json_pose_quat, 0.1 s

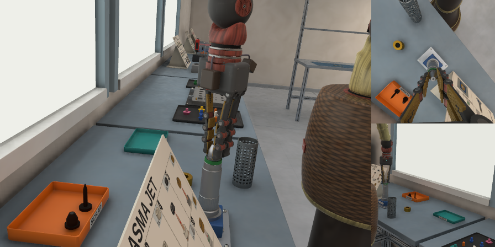R 429 387 205, -1 0 -100, -86 51 0, 22. Camera 349 1022 460, 21 -92 -31, -97 -25 8
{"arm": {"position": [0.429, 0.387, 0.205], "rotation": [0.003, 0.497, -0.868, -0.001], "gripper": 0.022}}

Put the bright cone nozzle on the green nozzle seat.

{"arm": {"position": [0.429, 0.386, 0.204], "rotation": [0.003, 0.501, -0.866, -0.001], "gripper": 0.063}}
